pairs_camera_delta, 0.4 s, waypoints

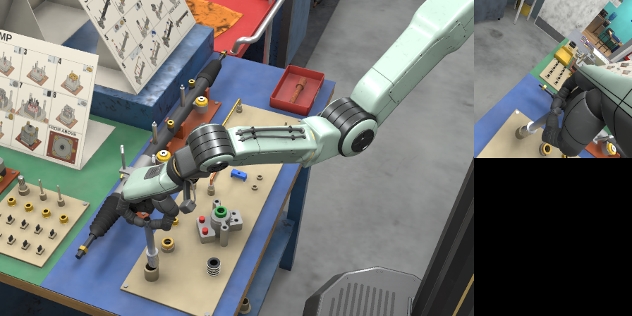R -181 137 1257, -5 73 68, -96 -22 16, 2, tips 22 40 129, 25 69 131, 8 53 79, -13 50 71. Camera 2034, 5 -73 -68

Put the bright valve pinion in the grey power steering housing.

position x=-4 y=-18 z=+11 rotation rx=+0.0 ry=+0.4 rz=+0.3 grip=-2 thumb thumb_x=+1 thumb_y=+8 thumb_z=-3 index index_x=+1 index_y=-9 index_z=-4 middle middle_x=+0 middle_y=+1 middle_z=-4 ring ring_x=+0 ring_y=+1 ring_z=-4
